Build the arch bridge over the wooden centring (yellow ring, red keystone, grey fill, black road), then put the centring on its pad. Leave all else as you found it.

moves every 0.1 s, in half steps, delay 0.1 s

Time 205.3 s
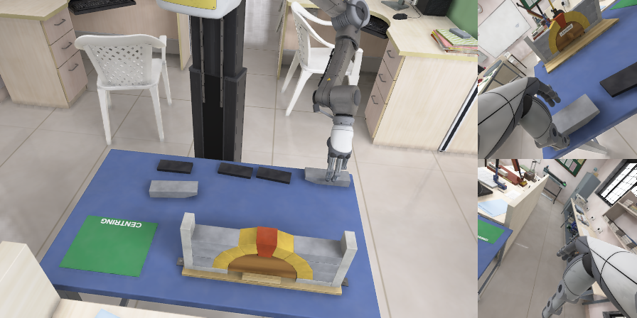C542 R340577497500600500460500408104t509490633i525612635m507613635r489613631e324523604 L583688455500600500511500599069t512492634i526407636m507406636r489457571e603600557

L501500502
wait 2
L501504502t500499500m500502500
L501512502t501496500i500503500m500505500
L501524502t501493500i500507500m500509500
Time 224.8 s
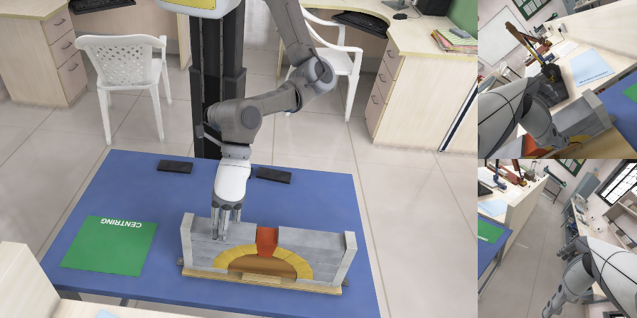C542 R340577497500600500460500408104t509490633i525612635m507613635r489613631e324522604 L497652373497600499510502599068t512491634i526407636m507406636r489456571e558615468

L457494599e503526530
L457498599502500499500e499526528
L456500598e490528528
L456504598
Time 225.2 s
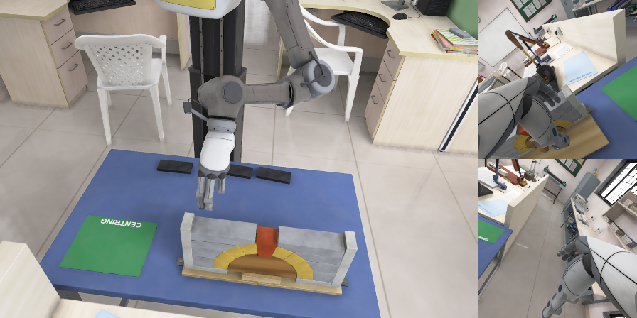C542 R340577497500600500460500408104t509490633i525612635m507613635r489613631e324522604 L488650393498600498510502599068t512491634i526407636m507406636r489456571e559620475

L456504598
L457506599503502498500
L457508599
L455512600
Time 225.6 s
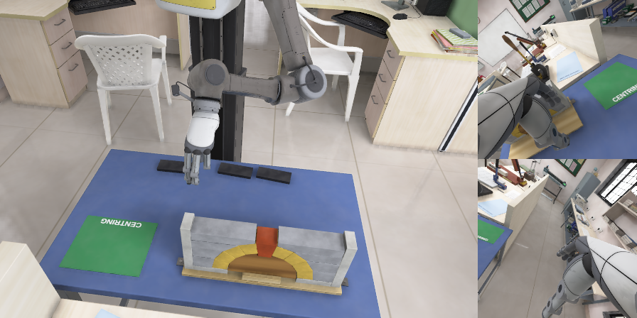C542 R340577497500600500460500408104t509490633i525612635m507613635r489613631e324522604 L479651414498600499511502599068t512491634i526407636m507406636r489456571e556627482

L455516600e471532534
L456520598502500499500e469530535
L459526596e467530539
L460534593e468530545
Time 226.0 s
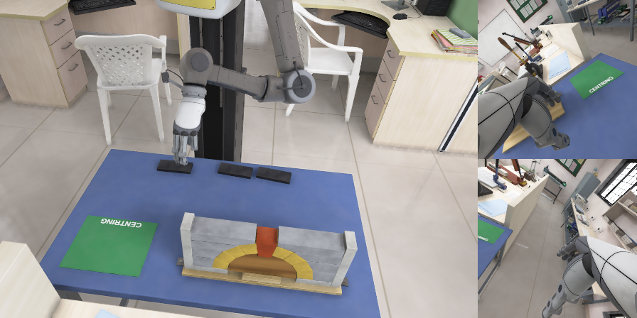C542 R340577497500600500460500408104t509490633i525612635m507613635r489613631e324523604 L469654434499600499511501599068t512491634i526407636m507406636r489456571e550634490

L463542589e472528548
L465554581502500499500e477524549
L469568572e481520549
L475580562e491518546
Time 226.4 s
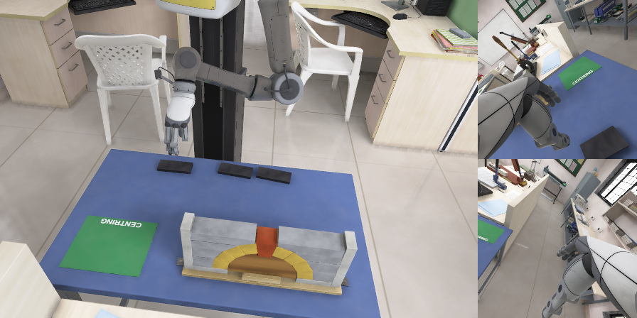C542 R339577497500600500460500408104t509490633i525612635m507613635r489613631e324523604 L460663453500600499510501599068t512491634i526407636m507406636r489456571e545640501

L481588547e497514540
L488584532e499508530
L496574521
L500558512
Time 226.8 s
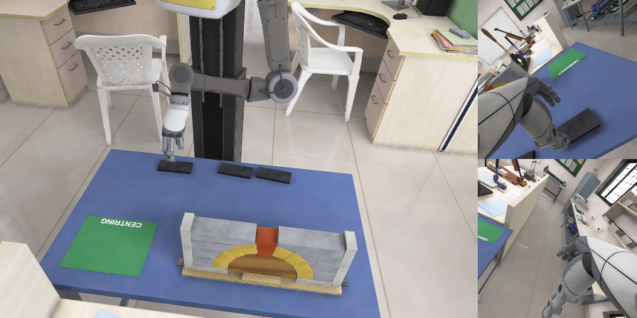C542 R340577497500600500460500408104t509490633i525612635m507613635r489613631e324523604 L455681464500600500510500599068t512491634i526407636m507406636r489456571e543643510

L500536504
L501518502
L503506501
hold
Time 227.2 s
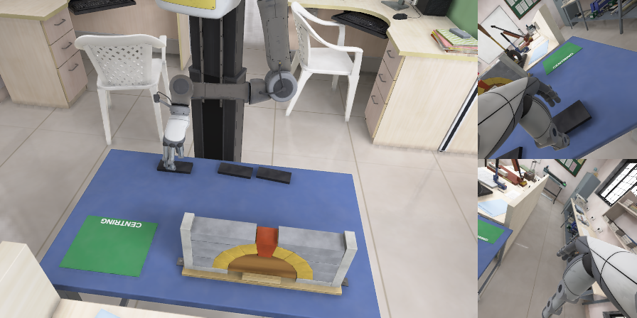C542 R340577497500600500460500408104t509490633i525612635m507613635r489613631e324523604 L455690465500600500511500599068t512491634i526407636m507406636r489456571e544644512

hold
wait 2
L503500498
hold
hold
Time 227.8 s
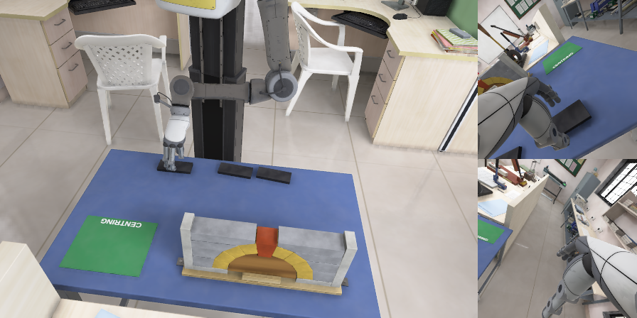C542 R340577497500600500460500408104t509490633i525612635m507613635r489613631e324523604 L455691465500600500511500599068t512491634i526407636m507406636r489456571e544644512

L503498501
hold
L503500501t500499500m500502500
L503506501t501496500i500502500m500505500
L503512501
L501522502i500502500
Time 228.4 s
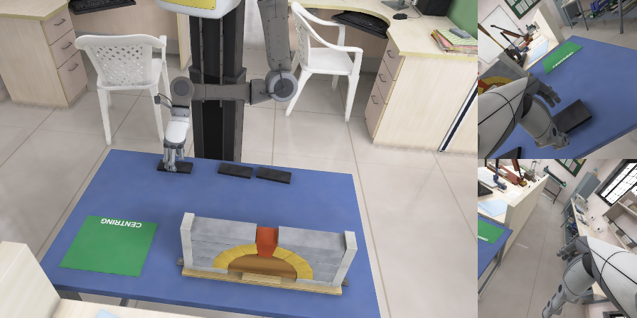C542 R340577497500600500460500408104t509490633i525612635m507613635r489613631e324523604 L455691465500600500510500599066t512490634i526407636m507409636r489456571e544644512

L501530502i500503500
L503526501500500500500t500499500e497500495
L503516501t500497500i500499500m500502500
L503508501t501490499i500502499m500505499r500500498
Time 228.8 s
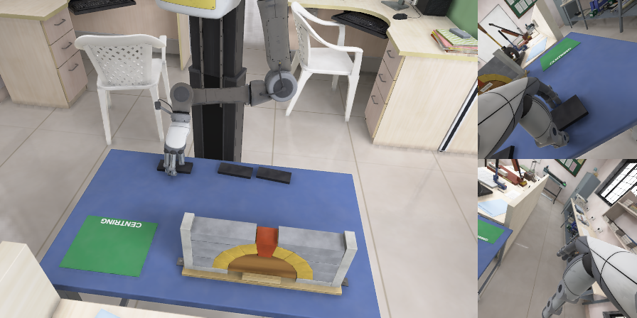C542 R340577497500600500460500408104t509490633i525612635m507613635r489613631e324523604 L455697465500600500511500599060t512487634i526411636m507412635r489456571e544644513

Lt500500499i500500499m499500500r500500501
Lt500502500i500501500m500499500r500500501
Li500501500m500497500r500500501
Lt500499501i500502501m500500501
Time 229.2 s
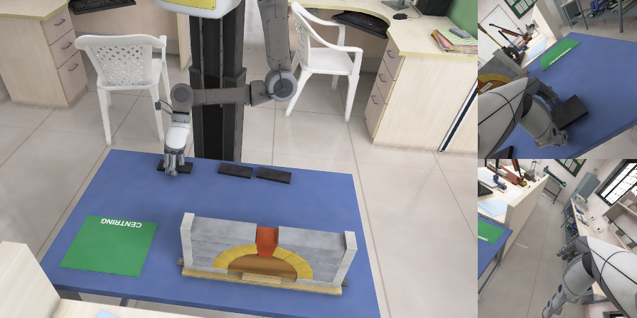C542 R340577497500600500460500408104t509490633i525612635m507613635r489613631e324523604 L455697465500600500511500599056t513485634i525411635m507414635r489456572e544644512

Lt501495500i500505500m500505500
Lt501491500i500508500m500509500
Lt502489500i500511500m500511500
Li500510500m500504500
